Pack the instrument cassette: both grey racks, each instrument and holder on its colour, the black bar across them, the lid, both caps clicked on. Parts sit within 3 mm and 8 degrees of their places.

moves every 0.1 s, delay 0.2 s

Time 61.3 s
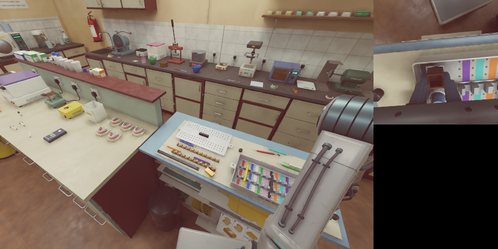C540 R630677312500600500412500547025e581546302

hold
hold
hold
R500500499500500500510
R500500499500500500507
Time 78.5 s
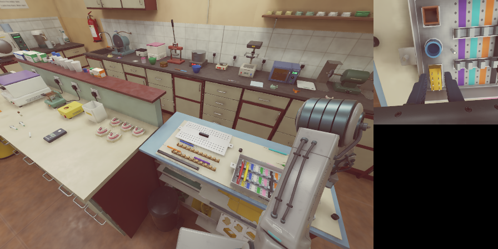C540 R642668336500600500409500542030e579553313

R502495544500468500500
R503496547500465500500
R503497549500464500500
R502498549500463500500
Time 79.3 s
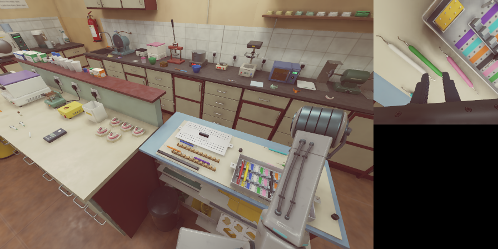C540 R644665371500600499411500454023e586566322

R502505542501469499500e508533517
R501507534501475500500
R502508524501482500500
R501507514500490500500
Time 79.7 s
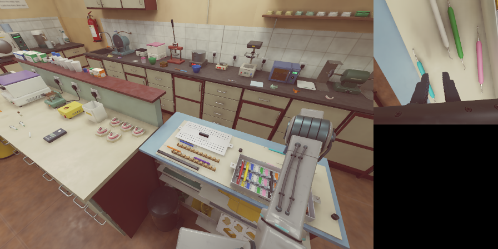C540 R645667388501600499441500419023e589580328

hold
R500500501500499500500
hold
hold
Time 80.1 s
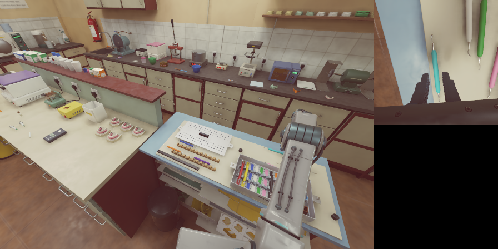C540 R645670393500600499452499413023e591585330

R496510502
R492518504500499500500
R493518504
R497510502
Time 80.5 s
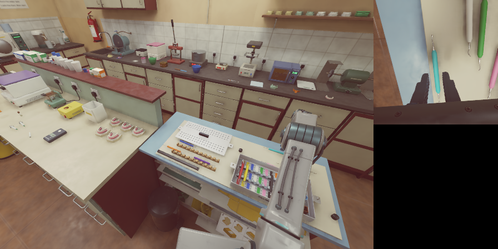C540 R644672394500600499452500412023e590586331

R500509499
R500513499
R500513500
R500509500
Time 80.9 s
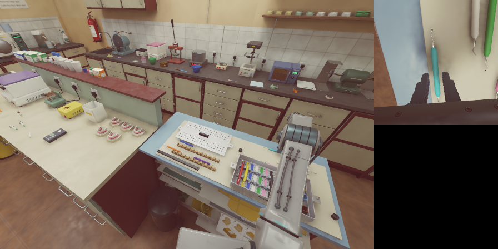C540 R643677395500600499453500412023e591588332

R500505500
R499503500500500500477
hold
hold
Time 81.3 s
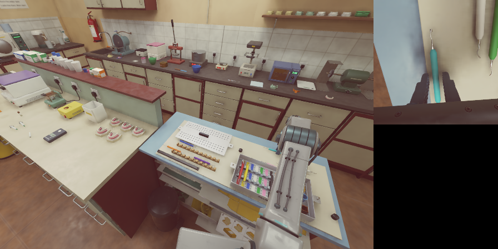C540 R643680395500600499453500412023e591589332

hold
R500499500
R500494500
R500486500
R500475500
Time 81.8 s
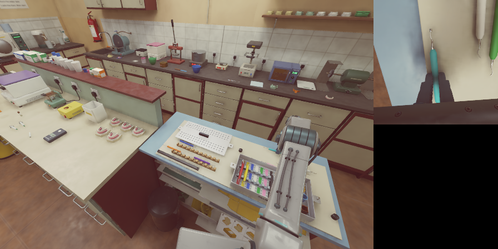C540 R643680395500600499453500412010e591589332

R500470499500501500500
R498473494500505500500
R495483486500510500500
R491490477500517500500
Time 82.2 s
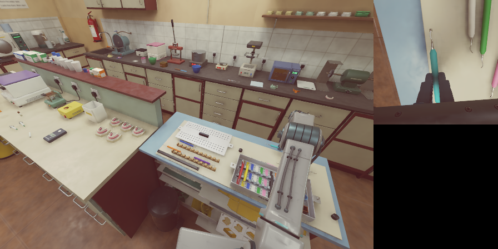C540 R643670394500600499450500413010e589583330

R487493468500523500500
R484494460500530500500
R482494454500534500500e476461485
R481495452499536500500
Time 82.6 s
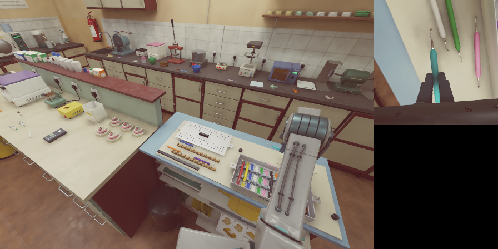C540 R638666382501600500427501432010e584569325

R480497452499537501500
R480500452499537501500
R481501451500537500500
R481503451499536500500
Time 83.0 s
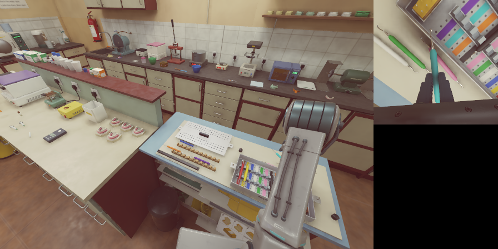C540 R630665363500600500403500477010e574555318

R481504453499535500500
R483505457499532500500
R486506463500528500500
R489509472500521500500e493495497
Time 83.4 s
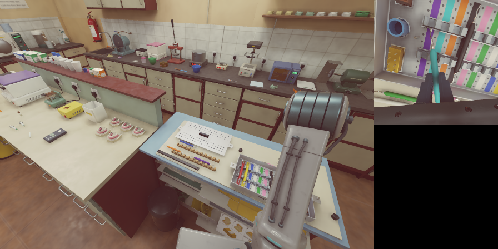C540 R622667344501600500403501526010e567547312

R493514480500515500500
R496515490499508500500
R499512496
R500507500
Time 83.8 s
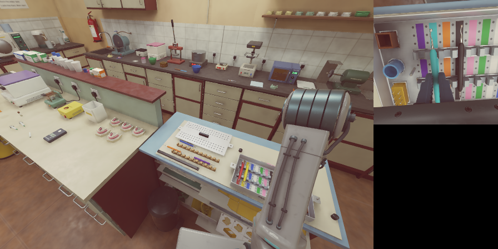C540 R619672335501600500412501547010e566546312

hold
hold
hold
R500503500
R499507500
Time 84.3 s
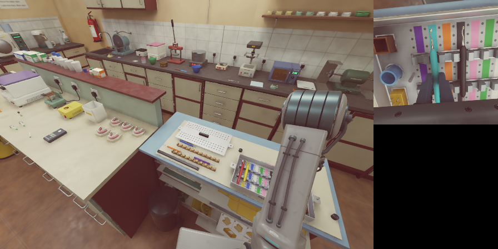C540 R619674335501600499412501547010e567547313

R499509500
R500508500
R500505499501500500500
R500502500501500500510
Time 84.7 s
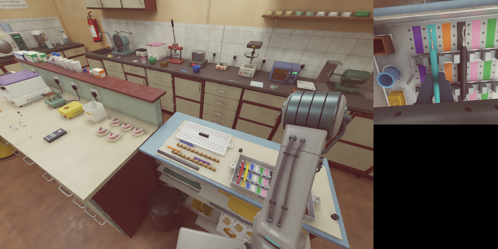C540 R619676335501600499412501547010e568549314

R500500500500500500505
hold
hold
R500499500
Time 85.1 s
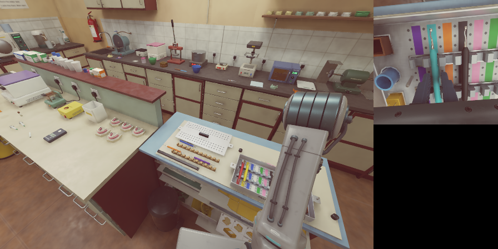C540 R619677335501600500412501547015e569549314

R500493500
R500486501500499500500
R501479504500495500500
R502477508500489500500
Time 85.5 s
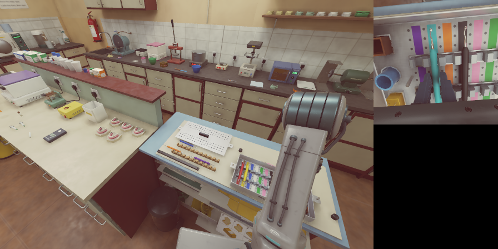C540 R619675335500600500412501547015e567548313

R504483514500481500500
R505491519500474501500
R508496524500467501500
R509498528500462500500
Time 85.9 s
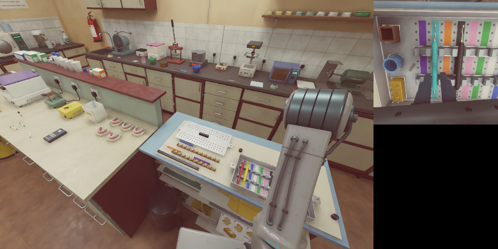C540 R620668339501600500404501530015e567546311

R509499529500460500500e511509507
R508500530500460500500e511511507
R509501529501460500500e513511506
R509502529501460500500
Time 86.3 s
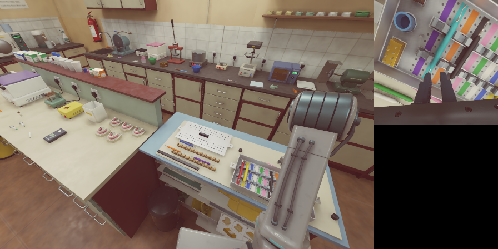C540 R623667350500600499403500478015e572549313

R508502526500464500500
R506504523500469500500
R504505517501477500500
R504506511501484500500
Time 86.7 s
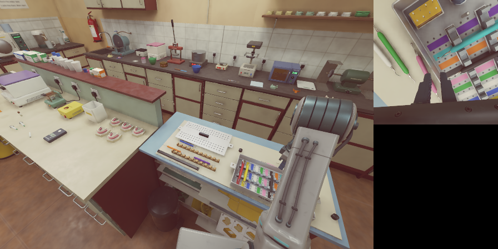C540 R627668361500600499427500432015e577554316

R502504506500491500500
hold
hold
hold
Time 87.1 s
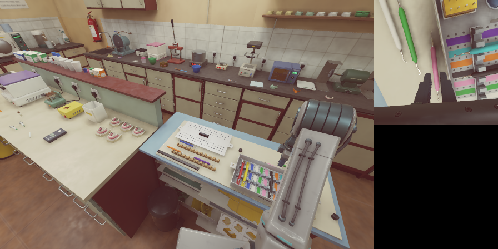C540 R628670365500600499443499418015e580557317

hold
R495510504
R490519507500501500500
R491518506
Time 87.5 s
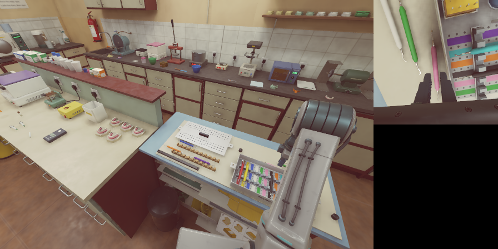C540 R628670366500600499443500418015e580557317

R496510503
R500508500
R500513500
R500514500
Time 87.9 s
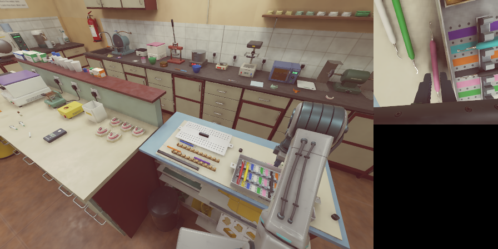C540 R625676368500600499442500419015e580560320

R500510500
R500504500
R500502500501500500485
hold
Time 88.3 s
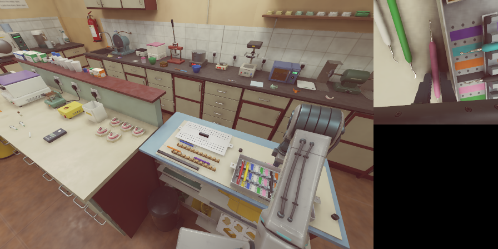C540 R625680368500600499442500419015e581562321

R500501500500500500500
hold
R499499499
R499494499
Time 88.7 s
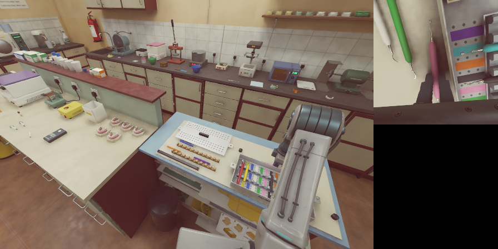C540 R625680368500600500442500419010e581562321

R500486500
R501476500
R501470500
R500475500
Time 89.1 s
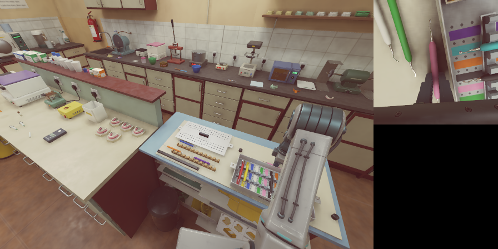C540 R625677367500600500442500419010e580559319

R499484500500501500500
R497493498500505500500
R494496495500511500500
R490497490500519500500e486493500
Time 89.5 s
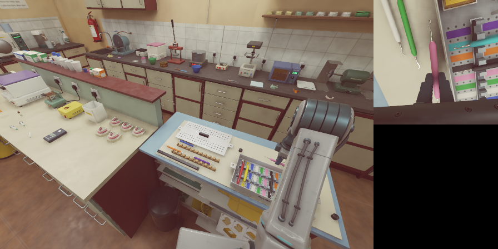C540 R625668367500600500441500419010e578555316

R487497486500526500500
R483497483499533500500
R481498481499537500500
R480499480499540500500
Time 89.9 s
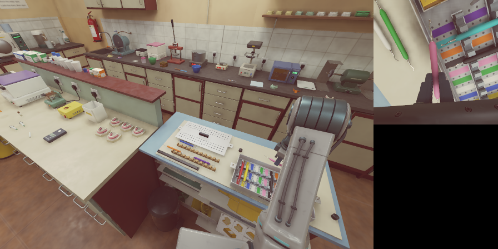C540 R621667363500600500420500440010e572551316

R479500480500540500500
R479500480500540500500
R480501480500539500500
R482502482500536500500
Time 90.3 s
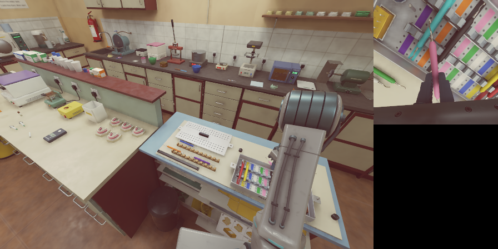C540 R613667355500600500400500490010e563547314

R485504485500531500500e483496501
R488508488499524500500e488501504
R491513491499516500500e494504507
R496514496500509500500e500506506
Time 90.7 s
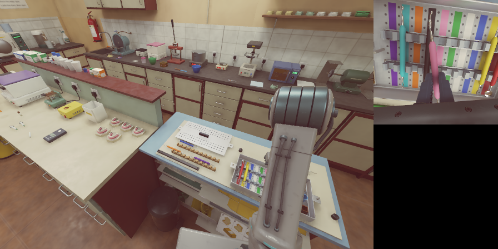C540 R606668349501600500407500537010e556545314

R499512498e503505506
hold
hold
R500500501
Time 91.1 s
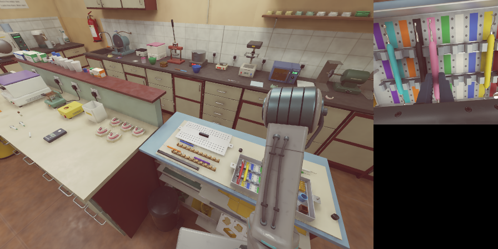C540 R604673347500600500412500548010e557547316

hold
hold
R500504500
R499508500500499500500
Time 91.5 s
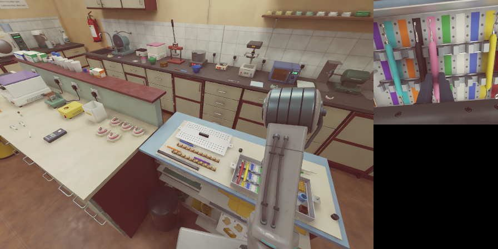C540 R604673347500600500412500548010e557547316

R500510500
R500508500
hold
R500502500500500500510
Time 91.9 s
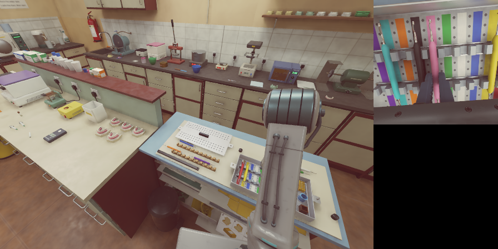C540 R604677347500600500412500547010e558549318

R500501500500500500505
hold
hold
R500499500
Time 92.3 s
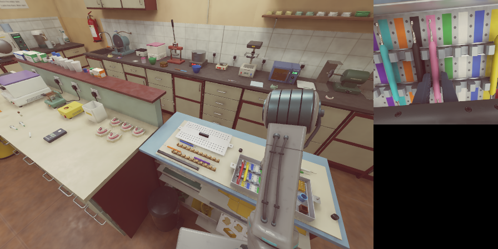C540 R604677347501600500412501547015e558549318

R500493500
R501486500500501500500
R506478502500505500500
R513475504500510500500
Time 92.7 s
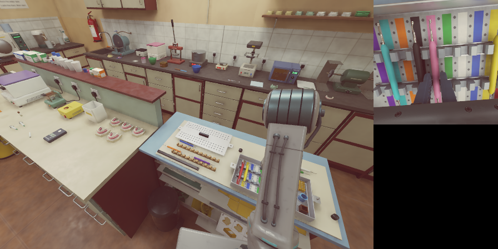C540 R604675347500600500412500547015e557548316

R521480508500517500500
R529489510500523500500
R538495513500530500500
R543496515500534500500
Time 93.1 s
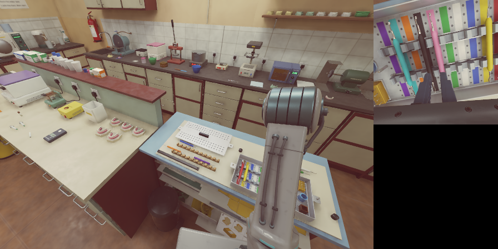C540 R612667350500600500424500565015e557548317

R545497515500536500500
R545498515500536500500e516529522
R546500516501536500500e518531522
R545502516501536500500
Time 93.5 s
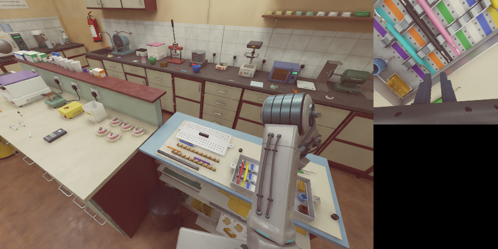C540 R629665355500600499464501593015e563557325

R545503515500536500500
R545505514500536500500
R541508514500533499500
R534511512500528499500
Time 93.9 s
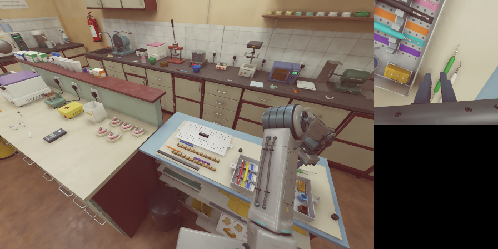C540 R648667361500600499513501599015e573571332

R525512509500521500500
R518511506501515500500
R510507503
hold
